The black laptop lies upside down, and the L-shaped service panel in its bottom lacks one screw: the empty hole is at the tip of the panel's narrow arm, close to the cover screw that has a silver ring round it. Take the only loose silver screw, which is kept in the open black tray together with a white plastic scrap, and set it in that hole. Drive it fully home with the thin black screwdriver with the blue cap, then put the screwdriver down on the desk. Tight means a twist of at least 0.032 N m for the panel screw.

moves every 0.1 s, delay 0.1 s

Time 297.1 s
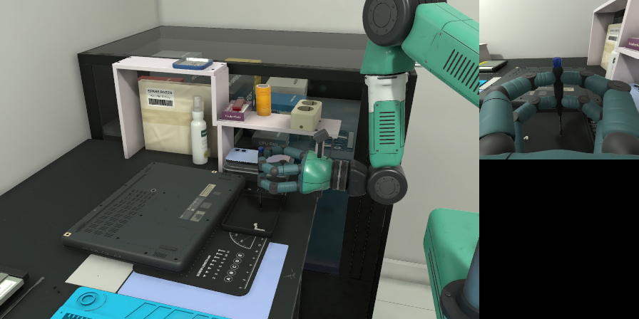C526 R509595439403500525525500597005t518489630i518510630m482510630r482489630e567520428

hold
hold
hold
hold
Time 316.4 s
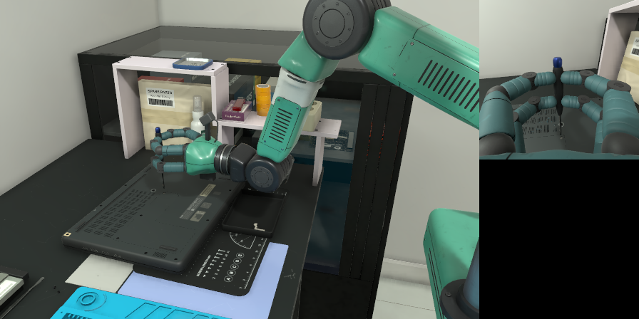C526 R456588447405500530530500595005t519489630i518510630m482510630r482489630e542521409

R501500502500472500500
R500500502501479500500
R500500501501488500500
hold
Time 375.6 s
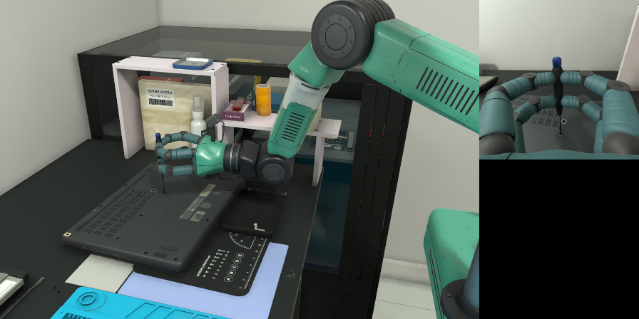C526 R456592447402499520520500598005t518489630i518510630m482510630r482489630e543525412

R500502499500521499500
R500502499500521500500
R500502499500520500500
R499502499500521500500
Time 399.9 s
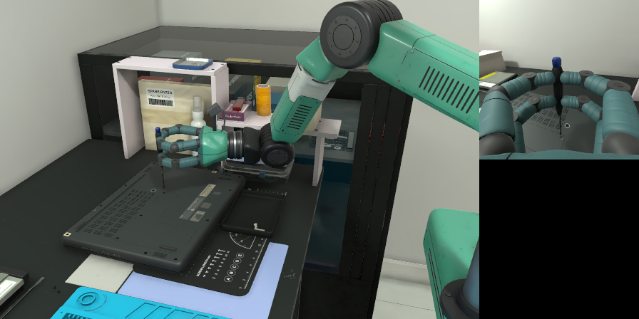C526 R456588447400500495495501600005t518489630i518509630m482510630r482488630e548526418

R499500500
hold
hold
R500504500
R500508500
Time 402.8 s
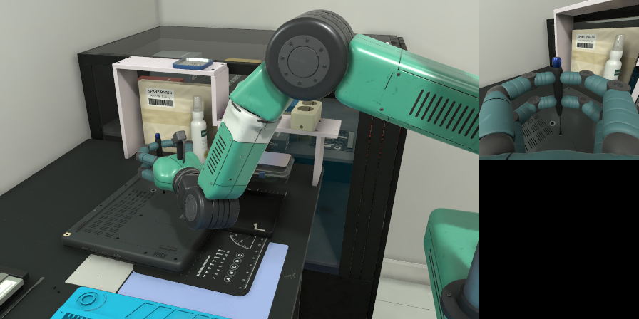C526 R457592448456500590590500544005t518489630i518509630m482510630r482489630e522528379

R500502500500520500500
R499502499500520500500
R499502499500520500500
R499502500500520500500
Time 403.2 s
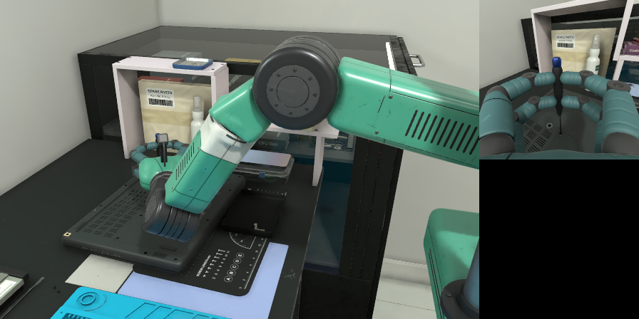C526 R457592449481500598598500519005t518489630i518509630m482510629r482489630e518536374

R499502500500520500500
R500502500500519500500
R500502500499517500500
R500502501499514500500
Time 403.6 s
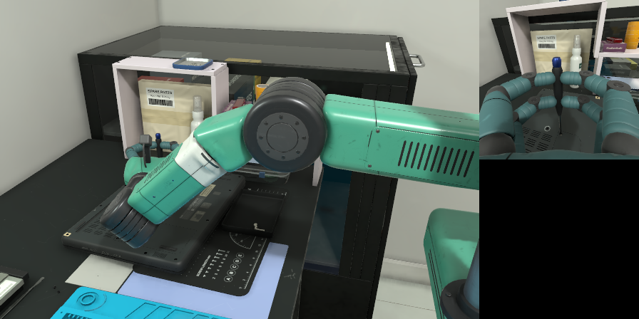C526 R458592449503500600600501497005t518489630i518509630m482510629r482488630e516546372

R500502500500509500500i499481485m499480485r499520487
R500502500
hold
R500502500500500499500
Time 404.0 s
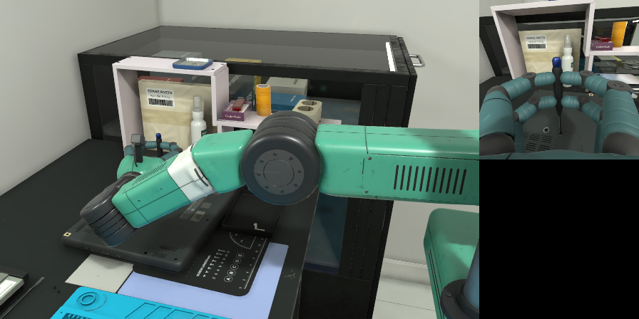C526 R458592449513500599599501487005t518489630i518509630m482510629r482488630e515558371

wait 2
R500499501i499481485m499480484r499521486
R500495501500499500500
R500493501500494500500
R500493500500487500500
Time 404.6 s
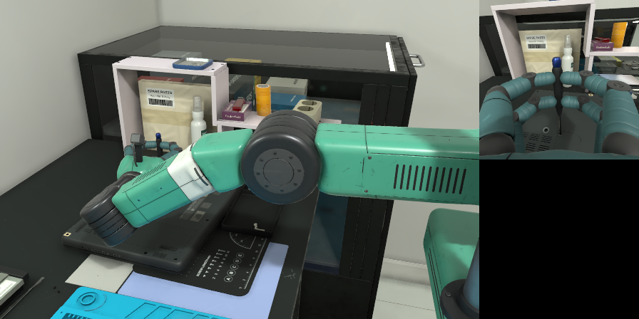C526 R458591449512500599599500488005t518489630i518509630m482510629r482489630e515554371

R501495500500481500500
R501497500500476500500
R502498501500473500500i499481485m499480484r499520486
R502499501500470500500i499481485m499480484r499520486
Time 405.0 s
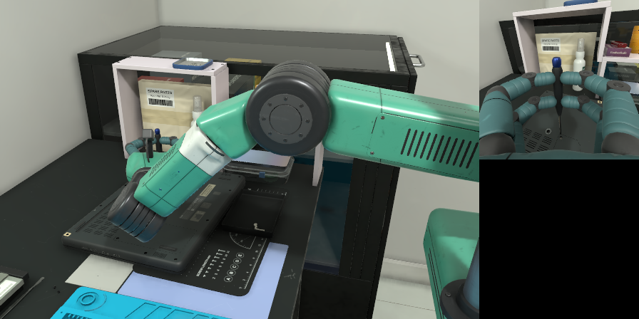C526 R457589449486499599599500514005t518489630i518509630m482510629r482489630e519534374

R502499501499469500500i499481485m499480485r499521486
R502499501499468499500
R501498501500467499500
R501499501500467500500
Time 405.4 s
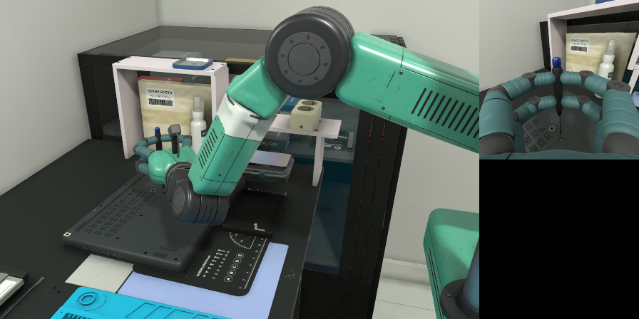C526 R457588449447500585585500553005t518489630i518509630m482510629r482489630e526522384

R501500501500466500500
R501500501500467500500
R501500501500467500500
R500500501500467500500
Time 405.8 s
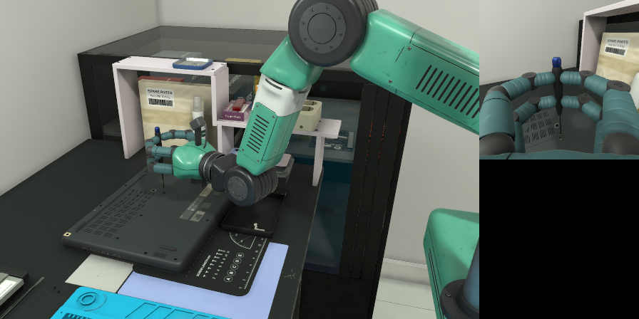C526 R456588448416500554554500584005t518488630i518509630m482510629r482489630e536519399

R500500502500466501500
R500500502501466501500t500510494i499481486m499481485r499521486
R501501503501469500500
R500500502501476500500
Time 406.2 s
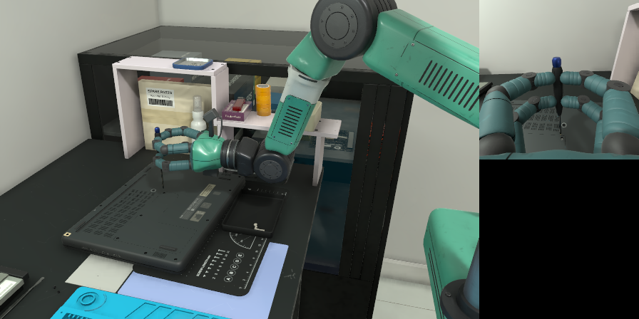C526 R456588447401500514514501599005t518489630i518509630m482510629r482489630e546523414

R500500502501484500500
R500500500501492500500
R500500500
R500499500500499500500
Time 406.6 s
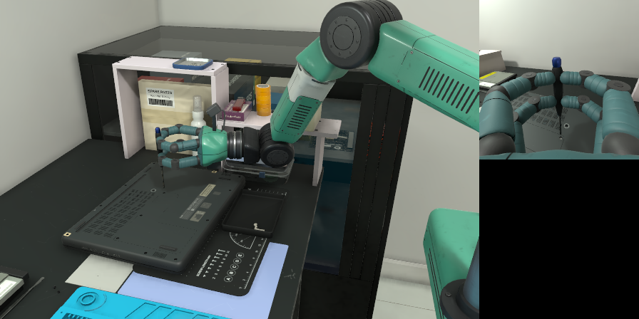C526 R456589447400500495495500600005t518489630i518509630m482510629r482489630e548526418

hold
hold
R499504500
R499508500i499481486m499481486r499521486
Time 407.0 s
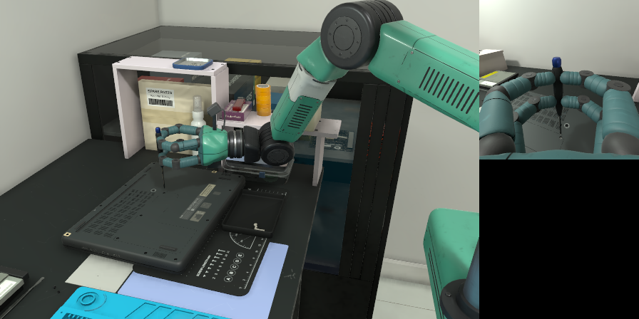C526 R456588447400500494494500600005t518489630i518509630m482510629r482489630e548526418

R499510500i499481486m499481486r499521486
R500507500i499481486m499481486r499521486
R500505500i499481486m499481485r499521485
R500504500500501500500i499481486m499481485r499521485
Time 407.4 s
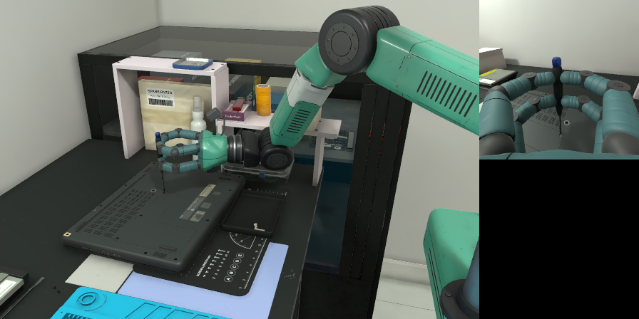C526 R456591447400500494494500600005t518489630i518509630m482510629r482489630e548529419

R500503500500505500500i499481486m499481485r499521485
R501502499500510500500i499481486m499481486r499521486
R500502499500515500500i499481486m499481486r499521486
R500502499500518500500i499481486m499481486r499521485
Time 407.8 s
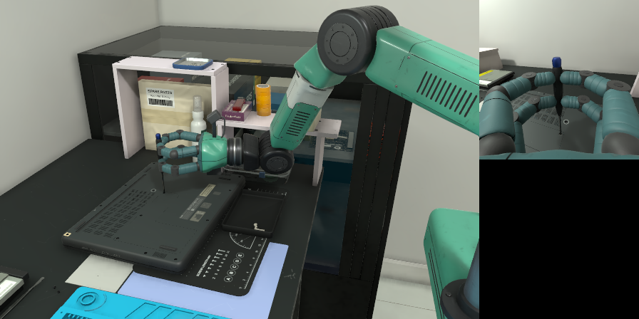C526 R456592447400500502502500600005t518489630i518509630m482510629r482489630e546527416

R500502499500519500500i499481486m499481486r499521485
R500502499500520500500i499481486m499481486r499521485
R500502499500521500500i499481486m499481486r499521485
R500502499500521499500i499481486m499481486r499521485
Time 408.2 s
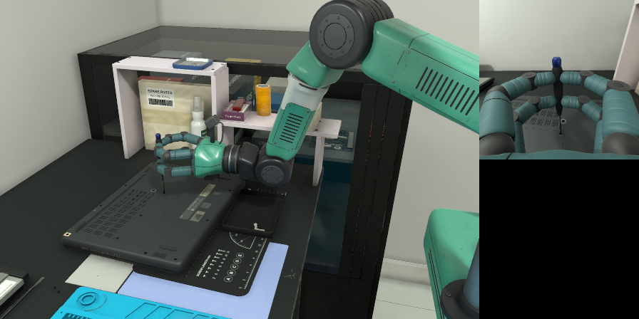C526 R456592447404499527527500596005t518489630i518509630m482510629r482489630e540524408

R500502499500521499500i499481486m499481486r499521485
R500502499500521500500i499481486m499481486r499521485
R500502499500521500500i499481486m499481486r499521485
R499502499500521500500i499482486m499481486r499521485
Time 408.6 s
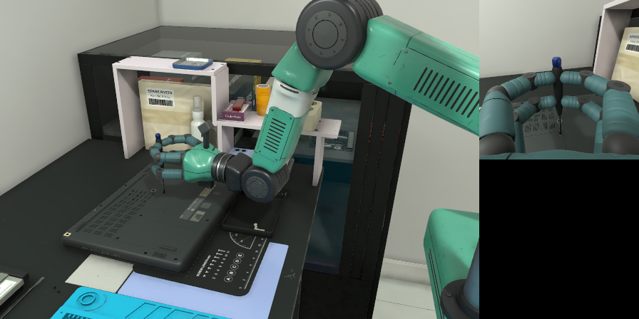C526 R456592448414499551551500586005t518489630i518509630m482510629r482489630e534522398

R499502499500521499500i499482486m499481486r499521485
R499502498500521500500i499482486m499481486r499521485
R499502499500521500500i499482486m499481486r499521485
R500502499500520500500t501511493i499482486m499481486r499521485
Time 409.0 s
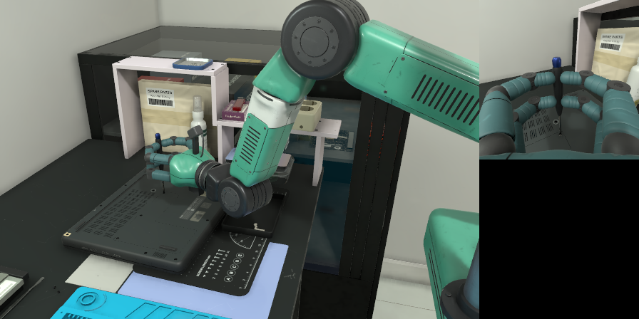C526 R456592448429500570570500571005t518489630i518509630m482510629r482489630e529523390

R499502499499520500500i499482486m499481486r499521485
R499502499499521500500i499481486m499481486r499521485
R499502499500521500500i499481486m499481486r499521485
R499502499500520500500t499511493i499481487m499481486r499521485
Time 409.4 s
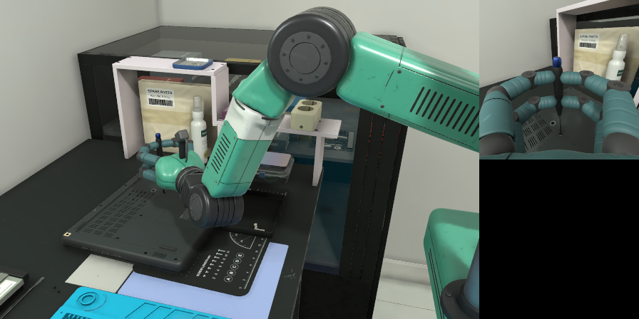C526 R457592448453500588588500547005t520488630i518510630m482510629r482489630e522528379

R500502500500521500500i499481487m499481486r499521485
R499502499500521500500i499481487m499481487r499521485
R499502499500520500500i499481487m499481487r499521485
R499502500500520500500i499481486m499481486r499521485
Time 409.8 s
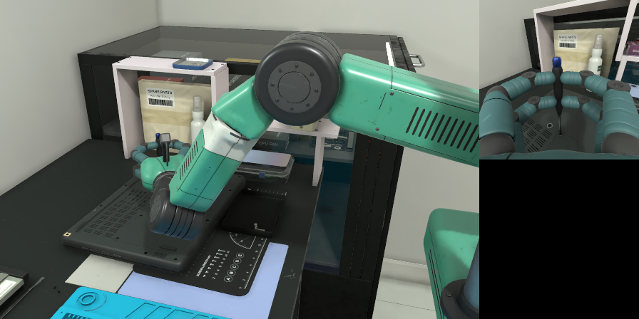C526 R457592449478499597597500522005t519489630i518510630m482510630r482489630e518536374

R500502500500520500500i499481486m499481486r499521485
R500502500500519499500i499481486m499481486r499521485
R500502501499517499500i499481486m499481486r499521485
R499502501499514500500i499481486m499481486r499521485
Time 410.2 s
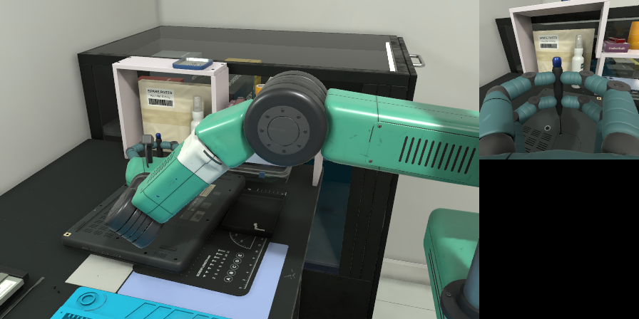C526 R458592449503500600600500497005t519489630i518510630m482510630r482489630e516550372

R500502500500509500500i499481487m499481487r499521485
R500502500i499481487m499481487r499521485
Ri499481487m499481487r499521485
hold
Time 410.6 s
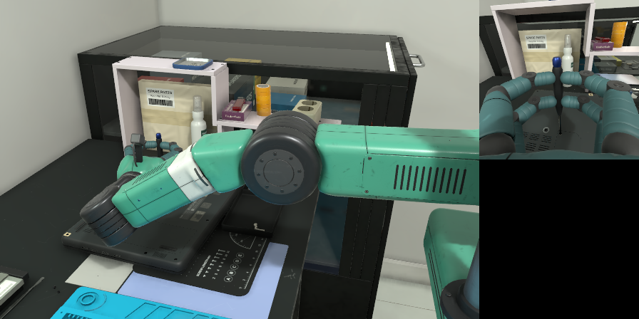C526 R458592449514500599599500486005t519489630i518510630m482510630r482489630e515558371

hold
hold
hold
R500499500
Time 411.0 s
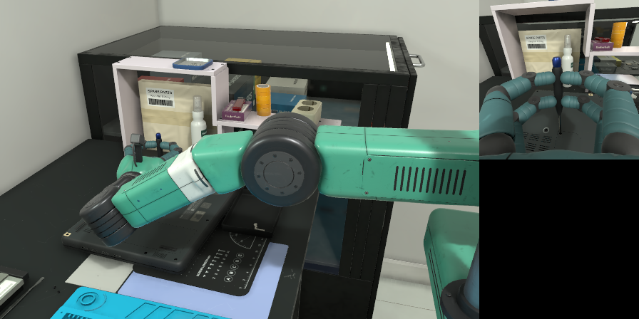C526 R458592449514500599599500486005t519489630i518509630m482510630r482489630e515558371

R500495500500499500500
R500493501500493500500
R500492501501487500500i499482487m499481487r499521484
R501495501500480500500
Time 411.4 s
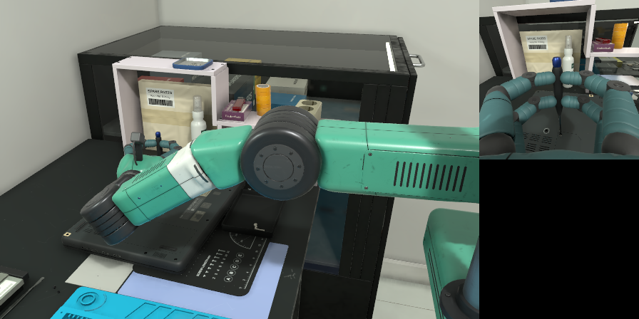C526 R458590449508500600600500492005t519489630i518509630m482510630r482489630e516548372

R501498500500477500500
R502498500499473500500
R502499501500471500500
R502498501500469500500
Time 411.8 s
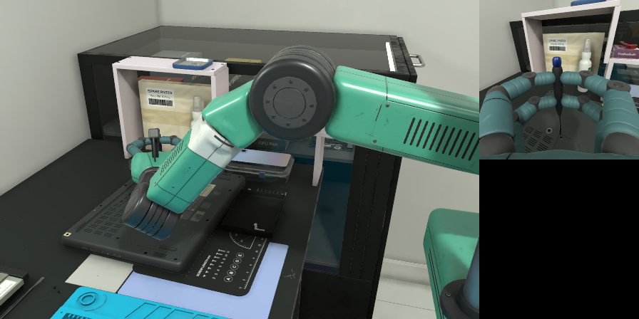C526 R457589449481499598598500519005t519489630i518510630m482510630r482489630e519534374

R502499501500467500500
R502498500499467499500
R501500501499467499500
R500500501500466500500
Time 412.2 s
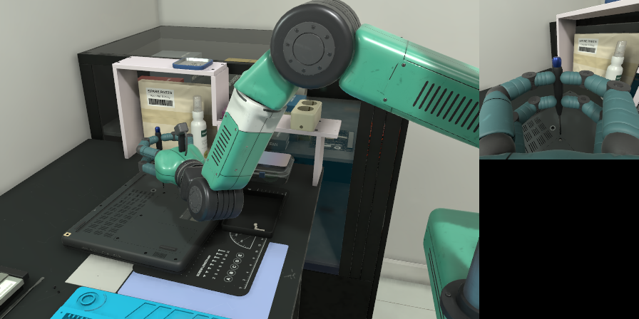C526 R457588448438500579579500562005t519489630i518510630m482510630r482489630e528520387

R500501501500466500500
R501500501500466500500
R501500502500467500500
R500499502501466501500
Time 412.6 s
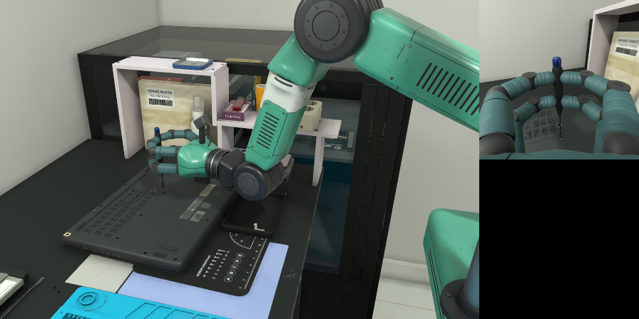C526 R456588447411501545545501589005t519489630i518510630m482510630r482489630e539519404

R500500503501466501500
R501500502501469500500
R501500502501476500500
R500500501501484500500
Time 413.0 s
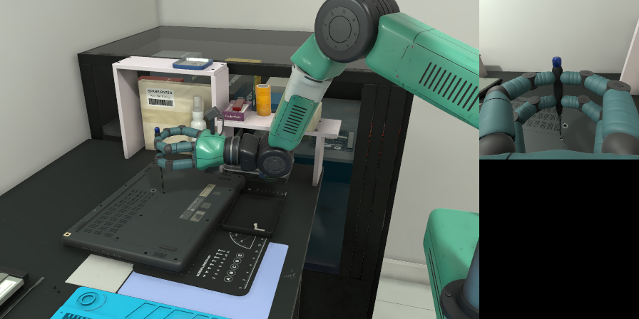C526 R456588447400500505505501600005t519489630i518510630m482510630r482489630e547525416

R499500501500492500500
R500500501500497500500
hold
hold
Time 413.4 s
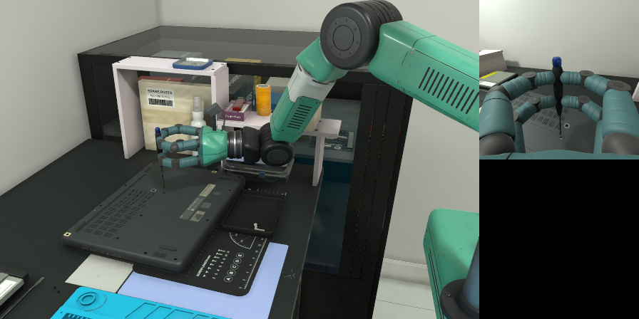C526 R456588447400500494494500600005t519489630i518510630m482510630r482489630e548527418

R499504500t500511492i499482487m499481487r499522483
R499508500
R499509500
R500507500
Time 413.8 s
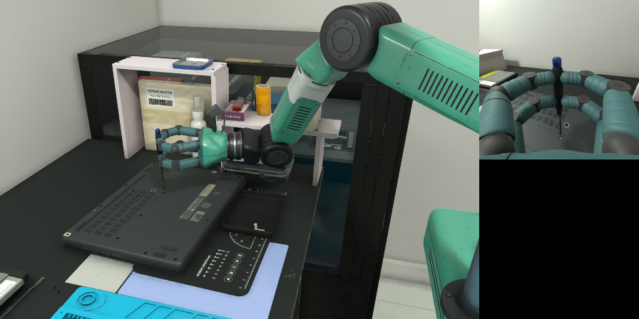C526 R456590447400500494494500600005t519489630i518510630m482510630r482489630e548529418

R500505500
R500504500500501500500
R500502500500505500500
R501502499500510500500i499482488m499482488r499521484
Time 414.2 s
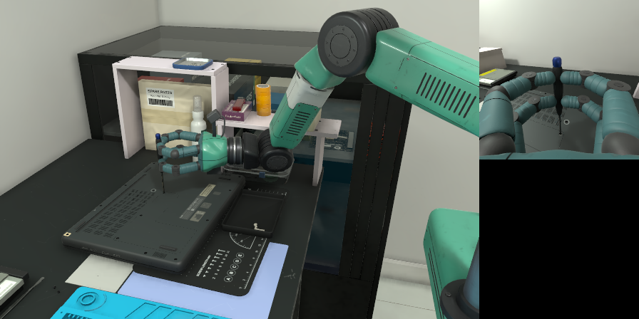C526 R456592447400500495495500600005t519489630i518510630m482510630r482489630e547529418

R500502499500514500500
R500502499500517500500
R500502499500519500500
R500502499500520499500
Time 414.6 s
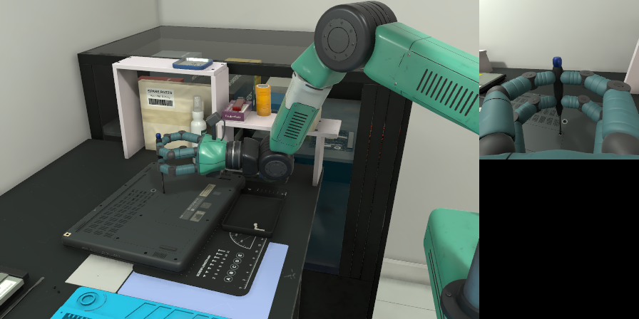C526 R456592447401499514514500599005t519489630i518510630m482510630r482489630e543525413

R500502499500521499500
R500502499500521500500
R500502499500521500500
R500502499500521500500
